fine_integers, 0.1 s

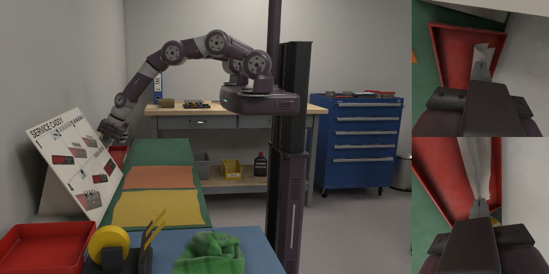R 654 -120 69, 46 0 -89, 89 0 46, 3. L 654 68 76, 46 -1 -89, 89 -2 46, 2. Base. Camera 389 1393 431, -12 -97 -22, -99 12 1
65448,-11956,6926,19614,19511,4679,301,65375,6763,7585,19776,19278,4771,224,0,0,0

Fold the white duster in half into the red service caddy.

64421,-12083,5932,19781,19678,4438,65,64342,6850,6392,19942,19440,4523,178,0,0,0
